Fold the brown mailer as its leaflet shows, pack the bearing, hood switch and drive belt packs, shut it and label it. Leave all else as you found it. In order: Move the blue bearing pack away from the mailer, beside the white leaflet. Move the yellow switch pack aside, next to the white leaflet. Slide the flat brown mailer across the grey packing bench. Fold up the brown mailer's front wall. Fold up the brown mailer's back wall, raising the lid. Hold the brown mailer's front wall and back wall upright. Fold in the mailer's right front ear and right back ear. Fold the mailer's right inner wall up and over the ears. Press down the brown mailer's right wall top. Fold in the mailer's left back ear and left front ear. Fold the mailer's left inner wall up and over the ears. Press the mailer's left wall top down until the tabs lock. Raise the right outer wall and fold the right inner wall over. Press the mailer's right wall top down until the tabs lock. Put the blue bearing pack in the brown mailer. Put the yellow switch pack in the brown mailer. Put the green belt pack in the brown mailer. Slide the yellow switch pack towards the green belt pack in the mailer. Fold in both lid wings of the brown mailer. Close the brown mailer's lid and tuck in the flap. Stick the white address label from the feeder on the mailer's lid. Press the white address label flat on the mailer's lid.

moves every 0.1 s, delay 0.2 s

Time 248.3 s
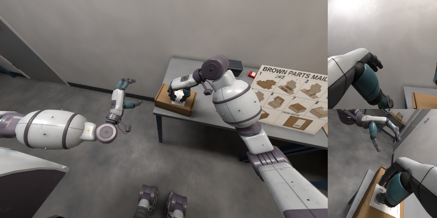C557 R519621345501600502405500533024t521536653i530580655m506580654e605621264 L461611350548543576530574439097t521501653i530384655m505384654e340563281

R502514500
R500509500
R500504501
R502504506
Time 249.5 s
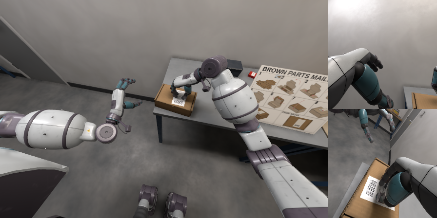C557 R523627355501600501407501538023t523537653i530579654m506580654e604621266 L461611350548543576530574439097t521501653i530384655m505384654e340563281

R506505517t495498500
R506505517
R506506515t496498500e495500505
R508506509500500498500
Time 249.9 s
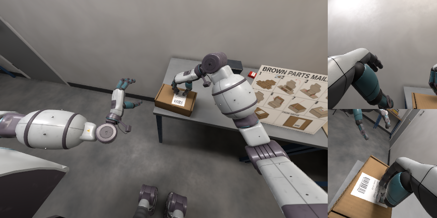C557 R525626362501600501407501538023t521536653i530579654m506580654e603619270 L461611350548543576530574439097t521501653i530384655m505384654e340563281

R510506502499500497500
R512506498499500496500t500499500
R512507496499501496500t503500500
R508508492499501496500t503501500i500495499 L501501501
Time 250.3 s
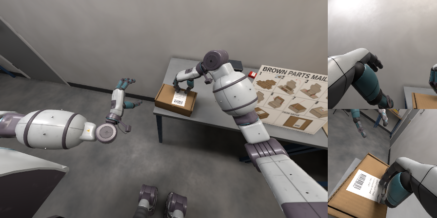C557 R528626365503600500407502537027t518535653i530584655m506580654e603617272 L461611350548543576530574439097t521501653i530384655m505384654e340563281

R502508487i500493499
R499508484i501493499
R497507484i501495499
R496507484
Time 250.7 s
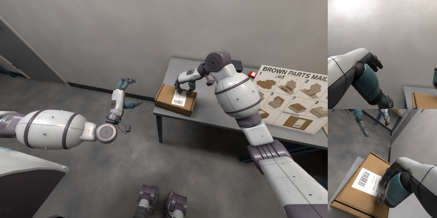C557 R529626361505600500408504539025t521536653i529581655m506580654e605617269 L461611350548543576530574439097t521501653i530384655m505384654e340563281

R496506483
R496505483i501502501
R496505484i501503501m500501501
R496505484i501504502
